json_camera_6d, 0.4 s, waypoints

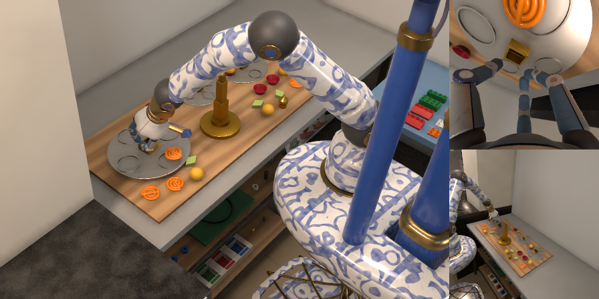R -220 -26 1586, -37 41 83, -63 54 -55, 27, tips 0 -48 148, 8 4 146, -7 4 147. Base. Camera 1188, 4 -71 -71
{"arm": {"position": [-0.220, -0.026, 1.586], "rotation": [0.677, 0.734, -0.054, -0.635, 0.545, -0.548], "gripper": 0.027, "thumb": [0.000, -0.048, 0.148], "index": [0.008, 0.004, 0.146], "middle": [-0.007, 0.004, 0.147]}, "base": [0.000, 0.000, 0.000]}

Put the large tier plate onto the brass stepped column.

{"arm": {"position": [-0.220, -0.027, 1.586], "rotation": [0.677, 0.734, -0.054, -0.635, 0.545, -0.548], "gripper": 0.034, "thumb": [0.000, -0.059, 0.146], "index": [0.008, 0.003, 0.146], "middle": [-0.006, 0.004, 0.146]}, "base": [0.000, 0.000, 0.000]}
